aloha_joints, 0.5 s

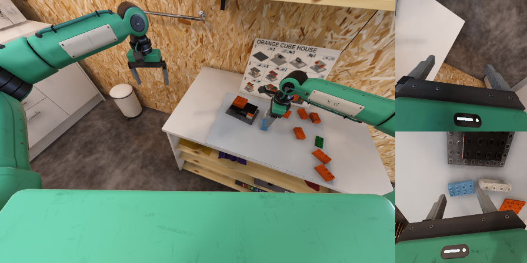R joints 79 61 -87 105 -98 84 -25, 560 -350 67, 0 0 -100, 94 -35 0, 67. L joints 96 39 -86 94 95 -98 55, 621 199 235, 0 0 -100, 0 100 0, 110. Torso joints 558. Base. Camera 127 0 577, 57 1 -82, 1 -100 0
[1.679, 0.687, -1.496, 1.638, 1.663, -1.706, 0.961, 1.00, 1.373, 1.065, -1.526, 1.831, -1.703, 1.471, -0.445, 0.60, 0.558, 0.000, 0.000, 0.000]

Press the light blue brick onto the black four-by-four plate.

[1.684, 0.687, -1.494, 1.637, 1.667, -1.711, 0.961, 1.00, 1.348, 1.053, -1.566, 1.812, -1.731, 1.413, -0.447, 0.60, 0.554, 0.000, 0.000, 0.000]
